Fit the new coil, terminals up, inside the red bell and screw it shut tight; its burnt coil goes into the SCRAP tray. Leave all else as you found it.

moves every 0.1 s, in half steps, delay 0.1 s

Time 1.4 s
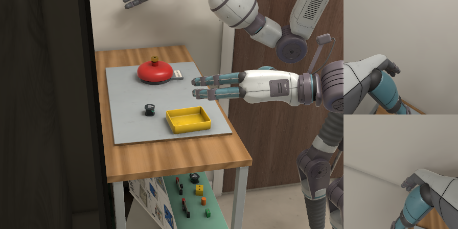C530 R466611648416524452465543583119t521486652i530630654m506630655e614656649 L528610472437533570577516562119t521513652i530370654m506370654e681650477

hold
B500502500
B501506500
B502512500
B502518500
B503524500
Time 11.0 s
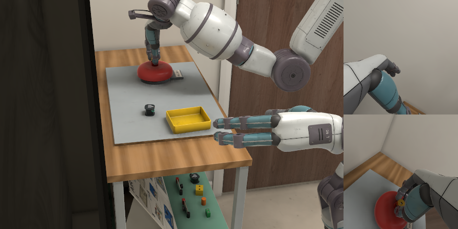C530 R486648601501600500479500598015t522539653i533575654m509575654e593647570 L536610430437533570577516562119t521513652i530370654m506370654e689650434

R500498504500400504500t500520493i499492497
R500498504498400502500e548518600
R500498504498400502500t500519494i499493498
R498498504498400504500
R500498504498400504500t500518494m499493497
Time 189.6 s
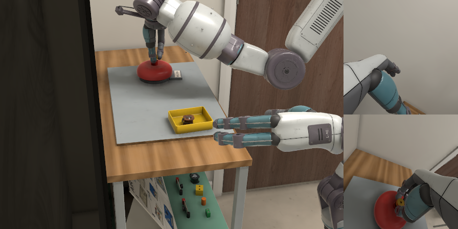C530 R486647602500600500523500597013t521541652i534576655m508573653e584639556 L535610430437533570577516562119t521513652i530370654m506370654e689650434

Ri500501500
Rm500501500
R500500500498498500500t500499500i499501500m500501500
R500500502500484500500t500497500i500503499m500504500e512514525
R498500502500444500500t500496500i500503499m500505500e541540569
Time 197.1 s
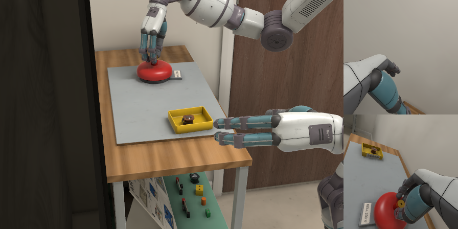C530 R486647602500600500455500411025t521535654i533581655m509581655e595637633 L536610430437533570577516562119t521513652i530370654m506370654e689650434

Rt500501500i500494500m500495500
Rt501509498i500497499m500498499
R500500500498508498500t502517495i499495498m499495497
R500500500498546498500t502519494i499494498m499494497
R500500500500588498500t502518494i499494497e554546452
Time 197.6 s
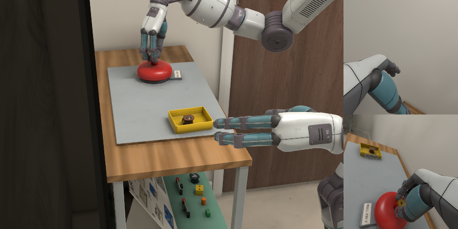C530 R486647602501600500449500414016t522539653i534575654m509575654e596638633 L536610430437533570577516562119t521513652i530370654m506370654e689650434

R500498500502608500500t502520493i499492497m500494497
R498498500502610500500i498491497m500493497e547550414
R498500502500610500500t502522492i498490496m500491496
R498500502502612500500t502524491i498489496
R500498502504612498500
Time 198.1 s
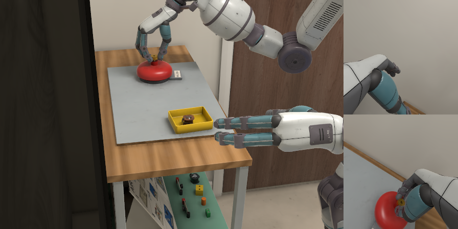C530 R486647602501600499400501505014t522541653i534575654m509575653e608652608 L536609429437533570577516562119t521513652i530370654m506370654e689650434

R500498502504612498500t502525491i498488496m499490496
R500500502504612498500t502525491
R500500502504612498500
R502498502504610498500m500491496
R502500500502608496500
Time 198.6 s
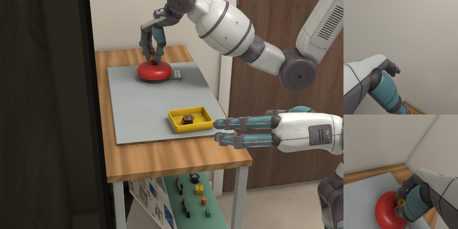C530 R486647602499600498454501589014t522541653i534575654m508575653e598650576 L536610429437533570577516562119t521513652i530370654m506370654e689650434

R502500500502604496500t501523492m500492497e426456422
R500498500502598496500e425444410
R500498500502566496500i497489497e446452421
R502498498502526496500
Rt502521493i497490497
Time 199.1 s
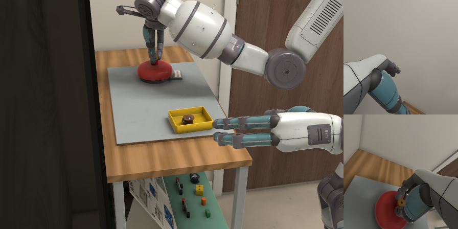C530 R486647602500600499522501597014t521541653i534576654m509576654e584639557 L535610430437533570577516562119t521513652i530370654m506370654e689650434

Rt501519493m500492496
Rt501516495i498491497m500493497
Rt500507498i500496499m500497499
R504500500500498500500t500501500i501500500m499500500
Rt499500500i500501500m500501500
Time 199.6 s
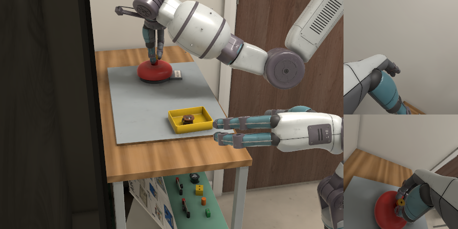C530 R486647602500600500522500597015t522540653i534576654m509576654e584639557 L535610430437533570577516562119t521513652i530370654m506370654e689650434

R502500500500496500500t499500500m500501500
Rt499500500i499501500m500501500
R500500502500494500500t500498499i500502500m500503500
R500500502500462500500t500496499i500504500m500504500e528530554
R498500502500420502500m500503500e559552589
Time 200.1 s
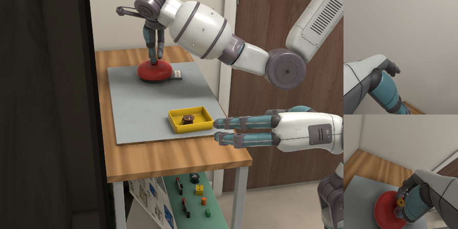C530 R486647602500600500517500599021t522538653i534580655m509578654e584640557 L536610430437533570577516562119t521513652i530370654m506370654e689650434

R500502504498396502500i500502500
R500498502498388502500e573546590
R502500500498388504500t500499501m500501501
R502500500498388504500
R500498502498388504500e545512616
